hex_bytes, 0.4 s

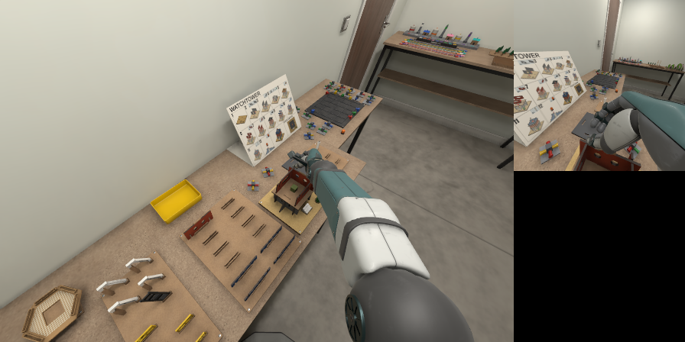R 155 561 508, -40 82 41, 66 -6 75, 13, tips 15 33 125, 24 61 125, 6 61 125. Base. Head 91 50. Camera 732, 0 77 64, 100 0 0

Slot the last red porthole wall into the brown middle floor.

97B7EDB4A8BA830804DAE800800800800800800800800800800800800800800
